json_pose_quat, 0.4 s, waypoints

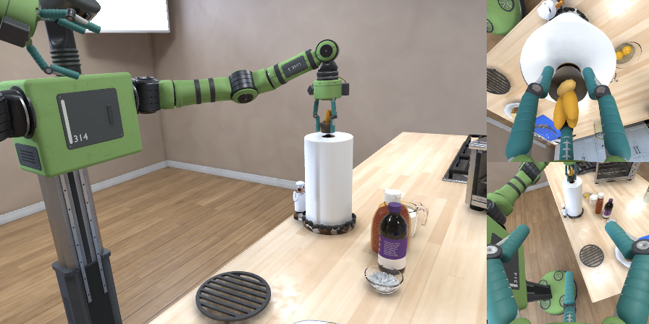R 323 -92 593, 21 88 -42, 93 -4 38, 102. L 508 551 331, 0 0 -100, 10 99 0, 46. Camera 960 -456 545, -60 75 -28, 79 60 -7
{"right": {"position": [0.323, -0.092, 0.593], "rotation": [0.237, -0.536, -0.649, -0.484], "gripper": 0.102}, "left": {"position": [0.508, 0.551, 0.331], "rotation": [0.000, 0.051, 0.999, -0.001], "gripper": 0.046}}

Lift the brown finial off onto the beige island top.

{"left": {"position": [0.503, 0.534, 0.349], "rotation": [0.001, 0.100, 0.995, -0.001], "gripper": 0.025}}
